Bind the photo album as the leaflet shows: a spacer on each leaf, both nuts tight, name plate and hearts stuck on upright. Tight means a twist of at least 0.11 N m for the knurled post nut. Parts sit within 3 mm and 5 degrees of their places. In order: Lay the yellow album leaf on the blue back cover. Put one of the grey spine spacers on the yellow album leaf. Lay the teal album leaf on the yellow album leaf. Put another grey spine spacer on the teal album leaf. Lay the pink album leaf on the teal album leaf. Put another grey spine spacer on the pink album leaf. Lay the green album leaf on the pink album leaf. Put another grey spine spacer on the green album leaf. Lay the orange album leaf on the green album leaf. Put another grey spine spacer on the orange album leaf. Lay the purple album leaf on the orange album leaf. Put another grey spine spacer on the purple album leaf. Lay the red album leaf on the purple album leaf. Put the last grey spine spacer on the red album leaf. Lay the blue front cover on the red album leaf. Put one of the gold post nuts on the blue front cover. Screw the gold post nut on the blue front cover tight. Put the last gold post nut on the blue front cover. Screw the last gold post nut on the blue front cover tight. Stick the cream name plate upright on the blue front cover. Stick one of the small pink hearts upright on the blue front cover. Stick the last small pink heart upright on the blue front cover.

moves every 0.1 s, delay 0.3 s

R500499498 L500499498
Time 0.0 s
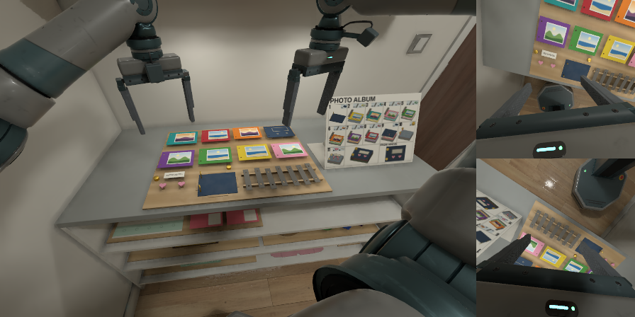C541 R545563366500600499413499451128e615497319 L446566362500600500587500549128e401534299 E471541

hold
R501499498
R502498499500501500500
R504498499500502501500
R506498499501503501500
R509499498501504501500e507504496
R511499498501504501500e508505494
R513499498500505502500e510506493
R515500498500506502500e512509493
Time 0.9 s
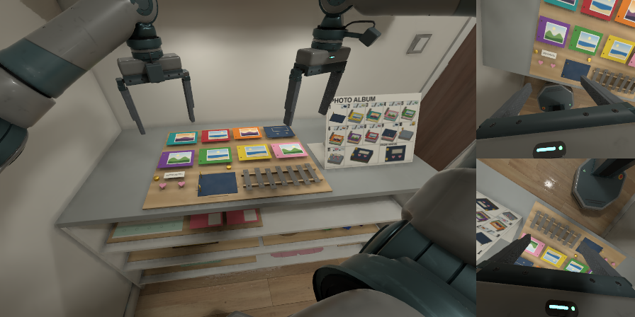C541 R546563367499600499412499452128e617498318 L446566361500600500587500549128e401534299 E471541

R516500498500506503500e514510492
R517501497500507503500e515512491
R518502497500507503500e515514491
R519503496499508503500e516516491
R519504496499508503500e517518491
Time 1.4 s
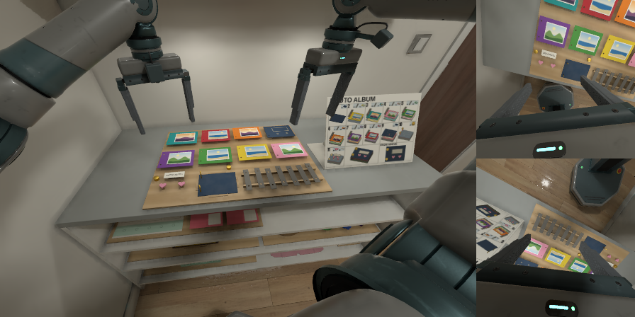C541 R551563366496600500409496459128e622501315 L446566362500600500587500549128e401534299 E471541

R519505496499508504500e517520491
R518507495499508504500e518523491
R517509495499508505500e517525492
R515510495498509505500
R513511495498508505500
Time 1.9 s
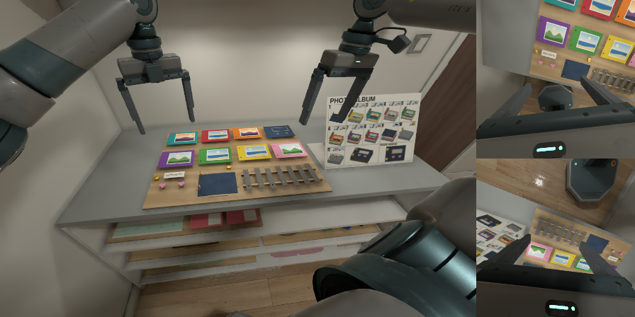C541 R559565366491600500405491469128e629508310 L446566362500600500587500549128e401534299 E471541

R511513495497508505500
R508514495497507506500e513532499
R505515495497506506500e512534501
R502516495497506506500e509535504
R498516496496505505500e507535507
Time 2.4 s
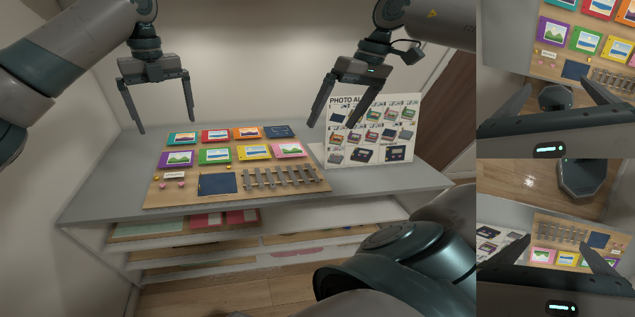C541 R565569364483599499403483480128e636519307 L446566362500600500587500549128e401534299 E471541

R495516496496504505500e504535510
R492515497496503505500e502537513
R489515498496502505500e500535514
R485514498497502504500e496536519
R482513499497501504500e494535521
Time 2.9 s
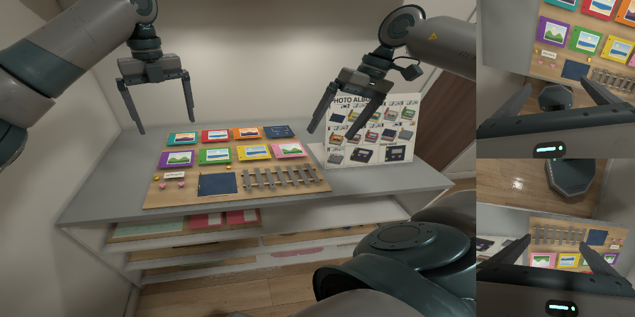C541 R565576363475597495404474489128e640532307 L446566362500600500587500549128e400534299 E471541

R480511499497500503500e491532523
R478509500497499503500e490527524
R476507500
R474505500498498501500
R473504500e482520528
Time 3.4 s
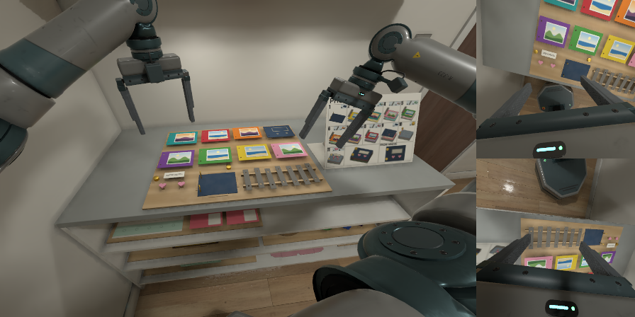C541 R560582363468594491406468493128e639546313 L446566362500600500587500549128e400534299 E471541

R471502500499497500500e481515529 Le503500501
R471500500499497499500e479511529
R469498499499496498500e476506531 Le503500501
R467496498500496497500e473502533
R467496498500496496500e472499532 Le502501501
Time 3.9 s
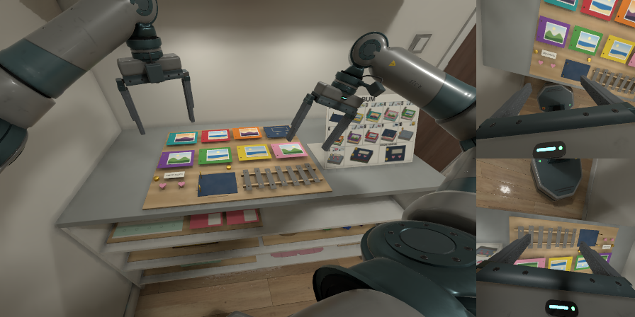C541 R550585364467594488406466492128e634554323 L446567361500600500587500549128e401534299 E471541

R469495497500496495500e471496531 Le502502501
R470493497501497494500e470492529
R472492497502497494500e471489527
R474490497503497493500e472486525
R476489497503498493500e473486523
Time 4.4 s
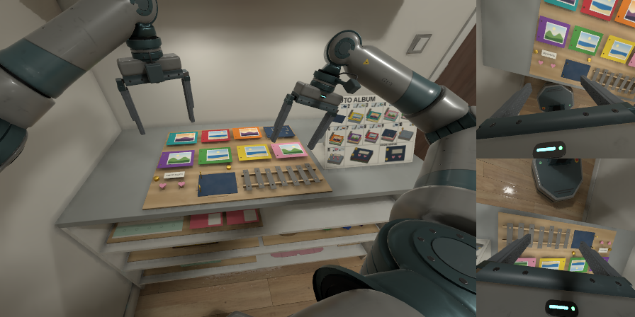C541 R539584364471595486406470487128e624555335 L446566361500600500587500549128e401534299 E471541

R479489497503498493500e473484521
R481488497504498493500e476484518
R483488497504499493500e477483516
R485488497505499493500e478482514
R487488498504499493500e479480512
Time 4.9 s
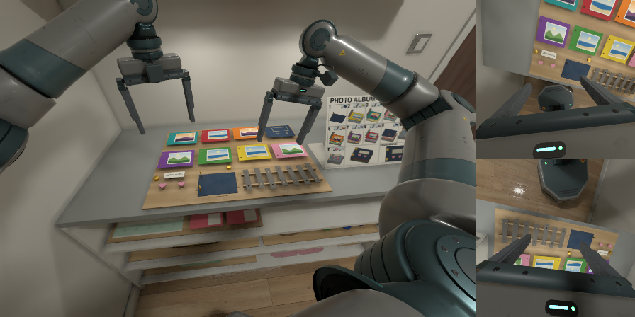C541 R528581363482598488404480483128e613550345 L446566361500600500587500549128e401535299 E471541

R489489498504499494500e480481510
R490489498504500495500e483483508
R491490498504500495500e485485507
R493491498504500496500e487486505
R494492498504500496500e490488504
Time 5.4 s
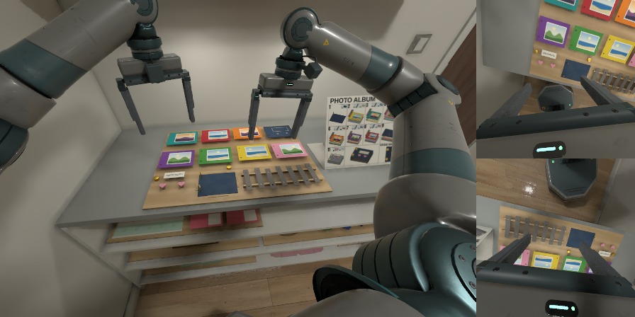C541 R522577362492599493402490480128e604542350 L446566361500600500587500549128e401535299 E471541

R496493498503500497500e491490503
R497494498502500497500e492492503
R498496499
R498497499501500499500
hold
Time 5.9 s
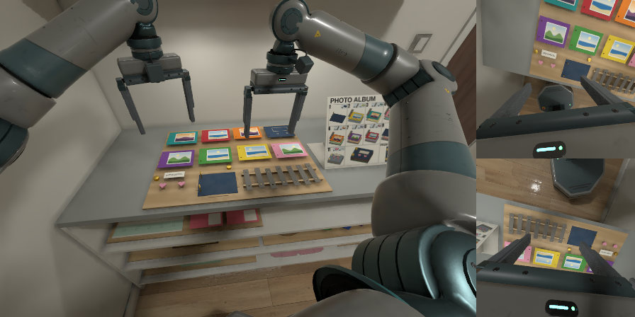C541 R519573362497600498402497480128e600536352 L447566361500600500587500549128e401534299 E471541

hold
hold
hold
hold
R499498497
hold
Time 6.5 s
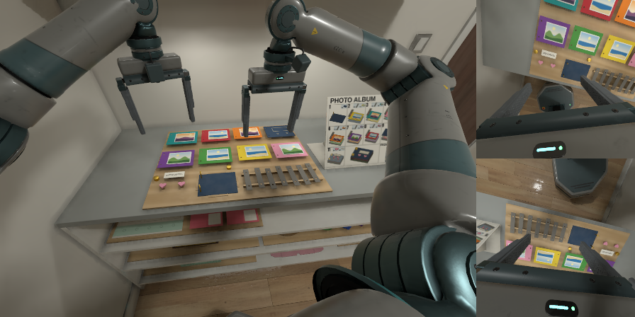C541 R519573362499600499402499480128e598535353 L447566361500600500587500549128e401534299 E471541

hold
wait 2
B503496495
B509487482
B517475466
L504501503 B524465452
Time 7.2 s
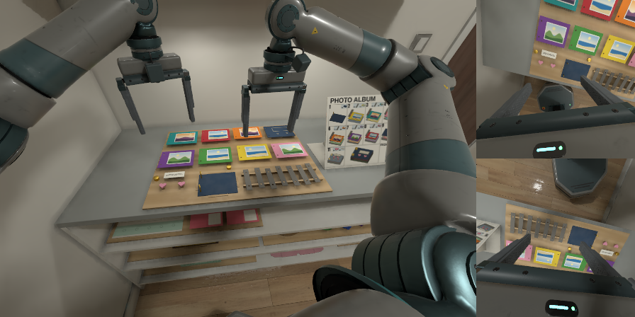C541 R519572362499600499402499480128e598534353 L447566361500600500587500549128e401534299 E471541

B529456442
R503500500 B532451436
B532450434
B531452435
B528457441
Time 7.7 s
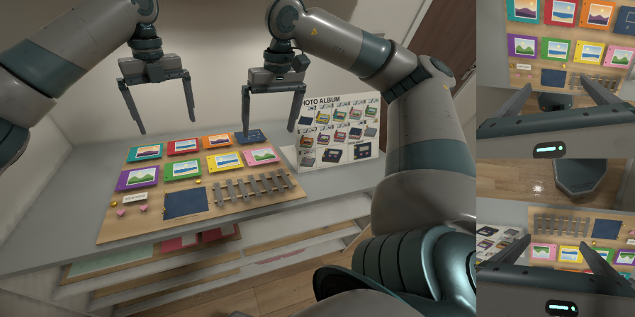C541 R519573362500600499402499480128e594535352 L447567362500600500587500549128e399535293 E471541

B523465451
B517475465
B510486481
hold
hold
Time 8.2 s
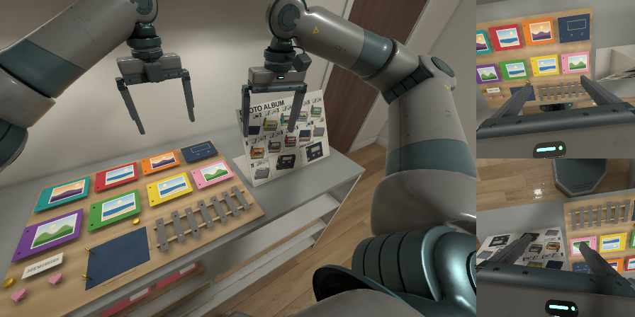C541 R518573361499600499402499480128e595534351 L446566361499600499587501549128e398534295 E470541

hold
R501500501
hold
hold
hold
